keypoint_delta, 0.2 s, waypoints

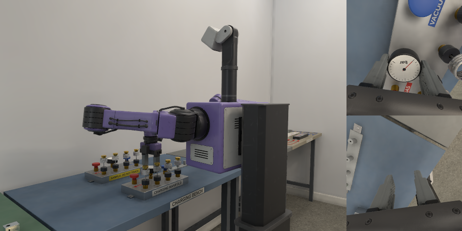R 257 224 1502, 0 100 0, 100 0 -9, 38. L -104 324 1180, 0 100 0, 80 0 -60, 57. Base. Camera 405, 0 6 100, 100 0 0

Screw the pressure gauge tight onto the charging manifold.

R500500500 L500500500495500504505500497 B500500500
